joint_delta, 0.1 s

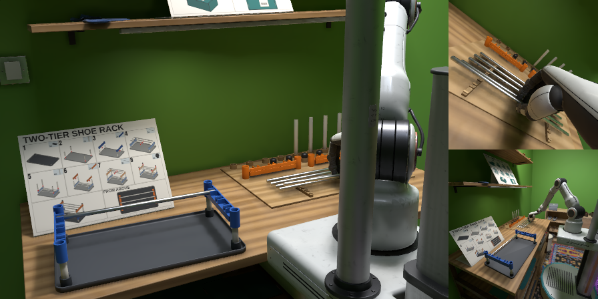R joints 44 37 107 86 34 -136, 612 -345 54, 18 -1 -98, 98 -3 18, 6, tips 21 54 177, 33 81 178, 8 81 177, -14 58 85, -30 58 77. Torso joints 544. Base. Camera -587 607 602, 88 -38 -29, -41 -91 -4

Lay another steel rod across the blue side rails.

R500487501476499529494t502525491i499488496m500489495r500501496l500501497
